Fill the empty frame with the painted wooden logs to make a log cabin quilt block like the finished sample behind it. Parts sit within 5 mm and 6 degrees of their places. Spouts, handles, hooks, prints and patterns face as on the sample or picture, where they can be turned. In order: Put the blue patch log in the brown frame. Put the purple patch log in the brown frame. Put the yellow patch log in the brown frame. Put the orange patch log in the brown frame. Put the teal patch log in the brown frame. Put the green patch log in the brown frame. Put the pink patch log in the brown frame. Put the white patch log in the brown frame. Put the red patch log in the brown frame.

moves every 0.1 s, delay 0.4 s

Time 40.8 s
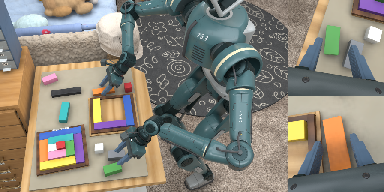C549 R448784507439578487478499597048e484725588 L476766402438577485476500597047e577721378

R500500500500500500465
hold
hold
R500494500
R502487498
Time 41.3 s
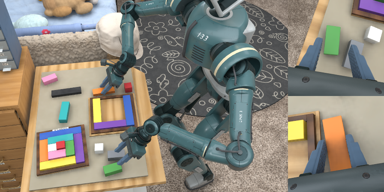C549 R448784507439578487478499597034e484725588 L476766402438577485476500597047e577721378

R507477490500502500500e493492490
R514473479500503500500
R522483468500505500500
R527497462500505500500
R521506471500505500500
R512507483500504500500
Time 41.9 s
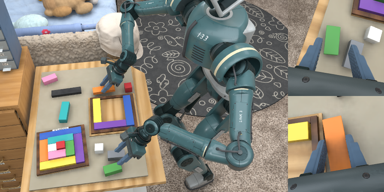C549 R450778505438578488479499598034e482723584 L476766402438577485476500597047e577721378

R504505494
hold
hold
R500500500
R500502499
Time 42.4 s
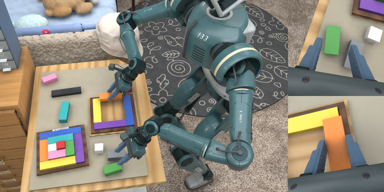C549 R459777491438578493487499599034e480729569 L476766402438577485476500597047e577721378

R500504499
R500505499
R500505500
R500504500
R500505500
R500505500
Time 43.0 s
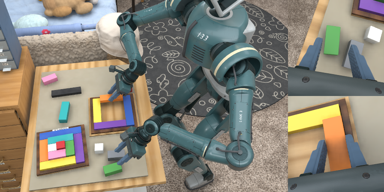C549 R459778490438578493487499599034e481729568 L476766402438577485476500597047e577721378

R501505501
R500505501
R500505502
R500504501
R500504500
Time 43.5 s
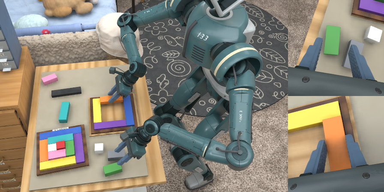C549 R459781490438578492487499599034e481730568 L476766402438577485476500597047e577721378

hold
hold
hold
R500501500500500500511
hold
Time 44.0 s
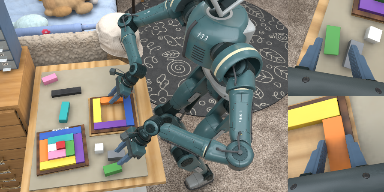C549 R459783491438578492487499599034e482731569 L476766402438577485476500597047e577721378

R500501500
hold
R500496500500499500529e497494500
R499490500
R494481497500497500500
R486472494500492500500
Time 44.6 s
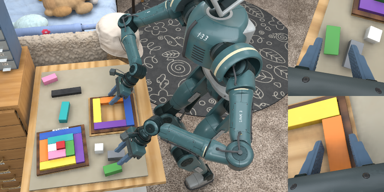C549 R459783491438578493487499599045e482731569 L476766402438577485476500597047e577721378

R475472490500487501500
R464481486499484501500
R456490483499482501500
R451495481499481501500
R451499481499481501500
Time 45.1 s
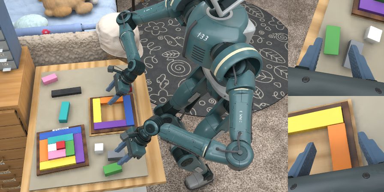C549 R455774489438578487479499598074e479724571 L476766402438577485476500597047e577721378

R450500481499480501500e495488492
R450501481499480501500e495488487
R451501481499481501500
R455504482499481502500
R462508485499481502500
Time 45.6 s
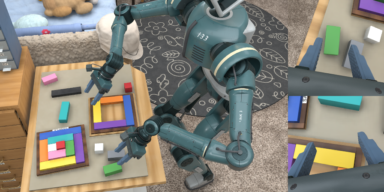C549 R432771481445577468449499586074e477718571 L476766402438577485476500597047e577721378

R472510489500484502500
R484510493500488501500
R494507496499493501500
hold
R499501500500499500500
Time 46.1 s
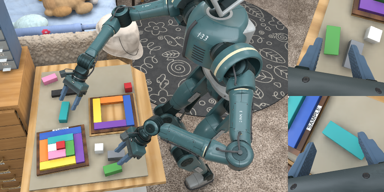C549 R409773472458576450423499563074e475716558 L476766402438577485476500597047e577721378

hold
hold
hold
hold
hold
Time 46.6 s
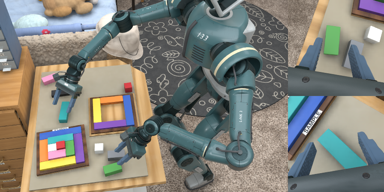C549 R406775471463576446417499556074e476718556 L476766402438577485476500597047e577721378

R501500500
hold
hold
R500500500
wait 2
R500502500
R501504500
R501507500
R501509501
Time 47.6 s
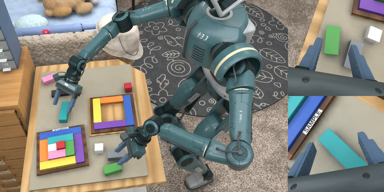C549 R407775471463576446417499556074e476718556 L476766402438577485476500597047e577721378

R500513501
R500514500
R500513499
R500511499
R500508500
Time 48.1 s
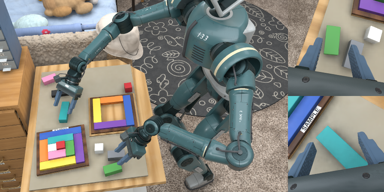C549 R407779471463576446417499556074e477720555 L476766402438577485476500597047e577721378

R499505501
hold
hold
hold
R500500499500500500462
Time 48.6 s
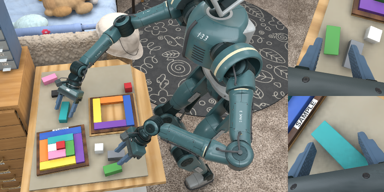C549 R407784471463576446417499556074e478723553 L476766402438577485476500597047e577721378

hold
hold
hold
hold
R500502501
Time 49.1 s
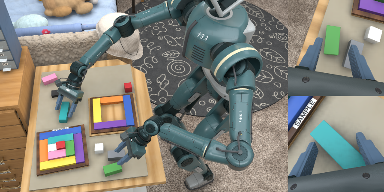C549 R407784471463576446417499556060e478723553 L476766402438577485476500597047e577721378

hold
hold
R500498500500500500505
R500495500
R500494500
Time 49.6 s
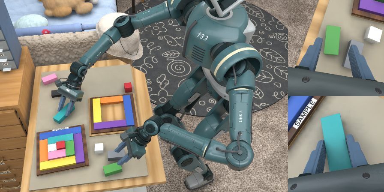C549 R407785471463576446417499556036e478723553 L476766402438577485476500597047e577721378

R500495500
R500498500
hold
R500500500500500500460
R500500500
hold
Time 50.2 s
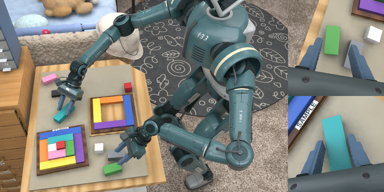C549 R407783471463576446417499556041e477722554 L476766402438577485476500597047e577721378

hold
hold
hold
R500494500
R502486500
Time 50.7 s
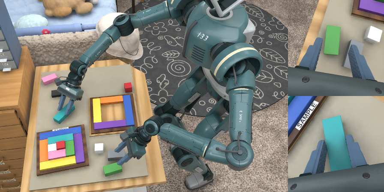C549 R407783471463576446417499556034e477722554 L476766402438577485476500597047e577721378

R508475501500497500500
R517470500500493500500
R529474501500489500500
R541484501500487499500
R548494502500486499500
R552498501500486499500
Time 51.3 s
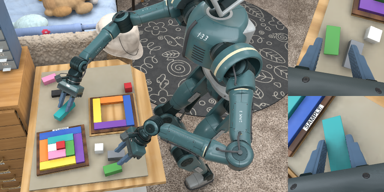C549 R410774471465576445415499552034e476718559 L476766402438577485476500597047e577721378

R553501502500485499500
R553501502500485499500
R555501502500485499500e503498518
R554501502500486500500
R554502502500486500500
